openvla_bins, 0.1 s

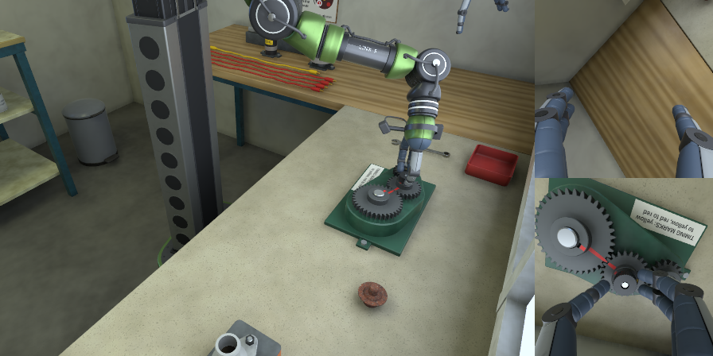R 327 -9 896, 0 80 60, 18 -59 79, 37, tips 0 -27 145, 12 26 147, -12 27 147. L 671 -503 1203, 40 74 54, -89 45 4, 126, tips 0 75 145, 12 -74 147, -12 -74 147. Base. Camera 629, 0 -80 -60

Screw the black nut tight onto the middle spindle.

128 127 128 128 128 128 74 128 128 128 128 128 128 128 128 128 128 128 128 128 128 128 255 128 128 128 128 128 128 128 128 128 128 128 128
